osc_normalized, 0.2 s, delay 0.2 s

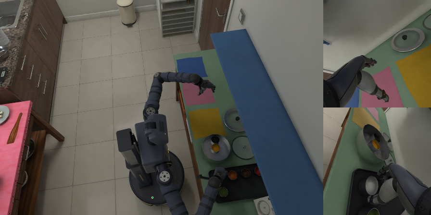R 424 -262 847, 21 -14 -97, 58 82 0, 50, tips 15 3 125, 15 91 125, 6 43 74, -10 40 66, -21 39 60. L 530 340 953, 0 0 -100, -100 0 0, 96, tips 15 12 123, 21 -106 124, 4 -106 125, -13 -107 122, -28 -104 102. Base. Camera 52 -527 2378, 7 50 -86, 97 -23 -6

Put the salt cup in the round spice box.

[0.002, 0.000, -0.076, -0.012, -0.007, 0.014, -0.04, 0.000, 0.000, 0.000, 0.000, 0.000, 0.000, 0.000, 0.000, 0.000, 0.000, 0.000, 0.000, 0.000, 0.000, 0.000, 0.000, 0.000, 0.000, 0.000, 0.000, 0.000, -1.00, 0.000, 0.000, 0.000, 0.000, 0.000, 0.000, 0.000, 0.000, 0.000, 0.000, 0.000, 0.000, 0.000, 0.000, 0.000, 0.000, 0.000, 0.000]
